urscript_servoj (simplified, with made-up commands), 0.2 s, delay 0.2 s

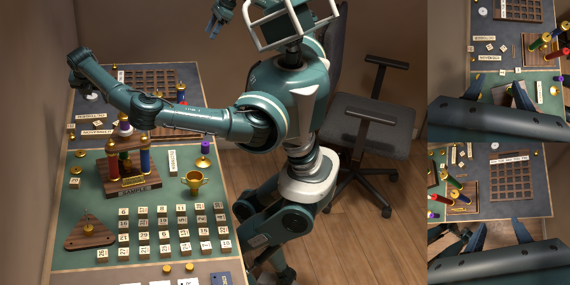R joints 82 79 -60 97 -78 86 -22, 470 -403 275, 36 31 -88, 65 -76 0, 54. L joints 103 33 -96 57 -61 79 -48, 624 187 259, 14 -43 -89, -95 -32 1, 58. Torso joints 332. Base. Camera -309 1398 1202, 30 -74 -60, -91 -41 4
right: servoj([1.4334, 1.3870, -1.0538, 1.6900, -1.3593, 1.4990, -0.3784])
right: rq_move(131)
left: servoj([1.7972, 0.5715, -1.6762, 0.9925, -1.0695, 1.3742, -0.8401])
left: rq_move(120)
set_torso([0.332])
set_base([0.000, 0.000, 0.0000])

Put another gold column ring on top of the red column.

left: servoj([1.6306, 0.7279, -1.6708, 1.0540, -1.0680, 1.1086, -0.8361])
